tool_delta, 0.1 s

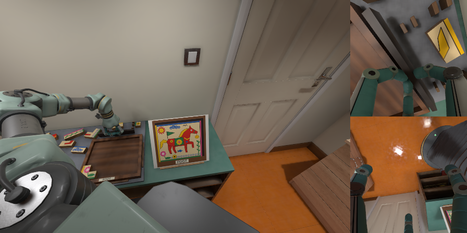R 453 321 -76, 0 100 0, -85 0 52, 142, tips 0 -82 147, 71 41 147, -71 41 147. L -360 609 509, 0 100 -1, -15 1 99, 8, tips 0 18 132, 8 -5 131, -7 -5 131. Base. Camera 1419, 0 68 74, 100 0 0

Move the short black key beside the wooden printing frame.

R500500500 L500500511499500500492t500490494i500508497m500508497 B500500500
